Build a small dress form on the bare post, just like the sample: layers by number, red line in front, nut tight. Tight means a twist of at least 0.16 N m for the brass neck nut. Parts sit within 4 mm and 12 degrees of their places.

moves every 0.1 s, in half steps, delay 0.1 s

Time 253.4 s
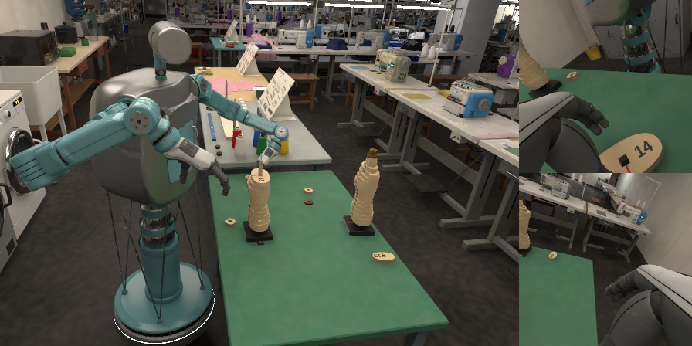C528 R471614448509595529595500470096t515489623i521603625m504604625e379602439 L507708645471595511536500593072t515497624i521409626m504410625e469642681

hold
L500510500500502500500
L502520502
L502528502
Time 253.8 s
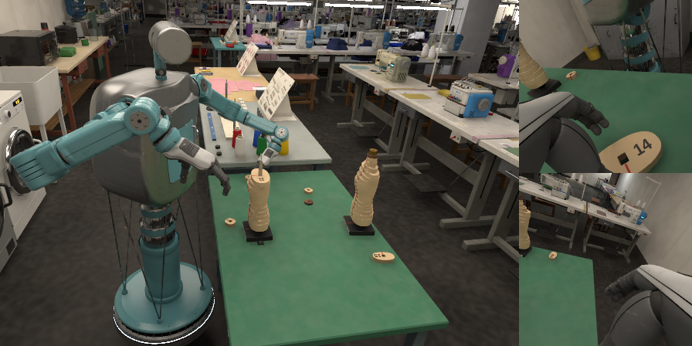C528 R471614448509595529595500470096t515489623i521603625m504604625e379602439 L507710646471595511537500593072t515497624i521409626m504410625e469643680

L502530500t500497500i500501500m500503500
L500528500t500495500i500503500m500505500
L500520500m500505500
L500510500t500496500i500504500
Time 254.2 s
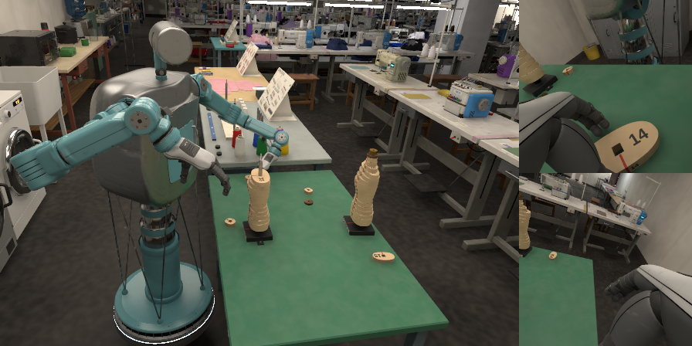C528 R471614448509595529595500470096t515489623i521603625m504604625e379602439 L507715646471595511537500593065t515493624i521411626m504414625e470645678

Li500504500
Lt500499500i500499500
Lt500494500i500502500m500503500
Lt500483499i500509500m500507500
Lt501472496i500518499m500511499
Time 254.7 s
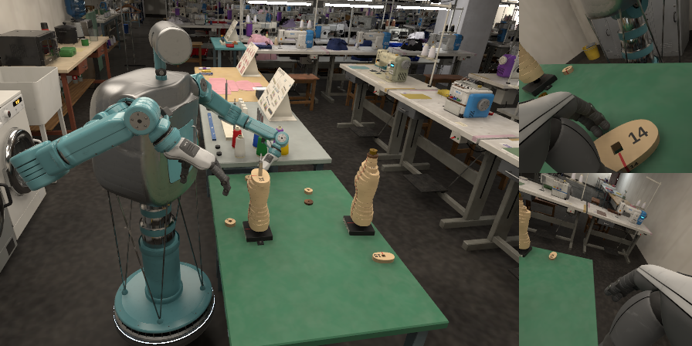C528 R471614448509595529595500470096t515489623i521603625m504604625e379602439 L507715646471595511537500593059t515489624i521414626m504415625e470646678

Lt502468493i500522497m500514498
Lt502471492i500522496m500516497
Lt503471491i499522495
Lt503470491
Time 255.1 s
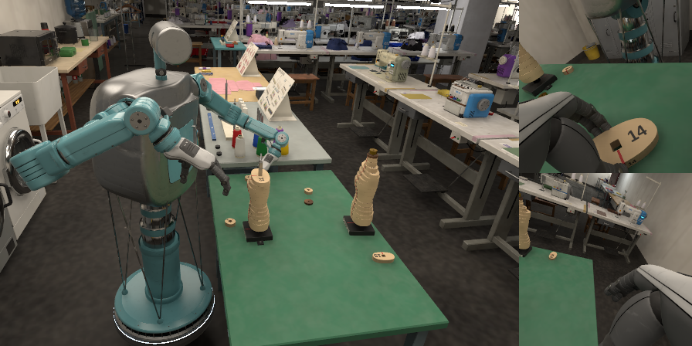C528 R471614448509595529595500470096t515489623i521603625m504604625e379602439 L507715646472595511537500593045t515481624i521421626m505420625e470646678

hold
Li500520496
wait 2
L500478500
L500454500
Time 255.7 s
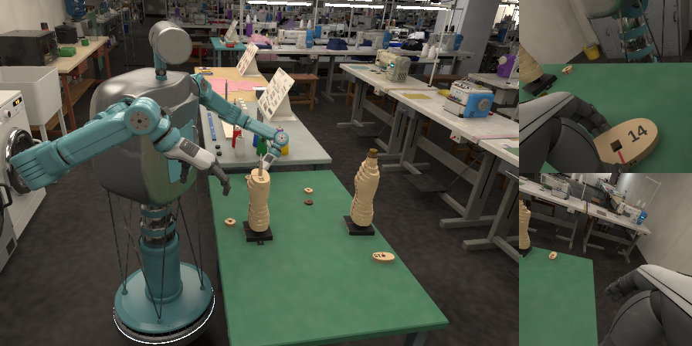C528 R471614448509595529595500470096t515489623i521603625m504604625e379602439 L507715646472595511537500593045t516481624i521421625m504421625e470645679

L502428500
L504412502
L510400503
L516396504
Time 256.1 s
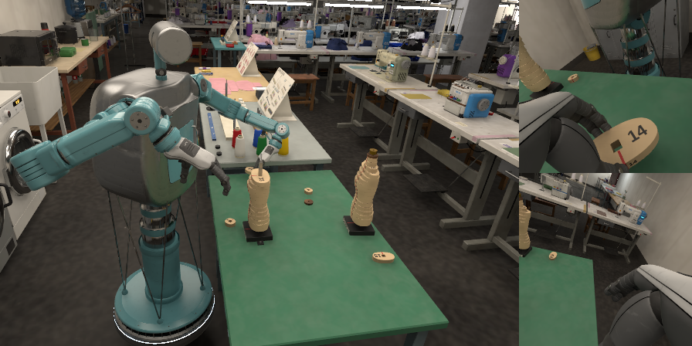C528 R471614448509595529595500470096t515489623i521603625m504604625e379602439 L507699646472595512537500593045t516481624i521421625m504421625e469637685

L524394505
L528394504
L534396500e534456500
L539398495e543448495
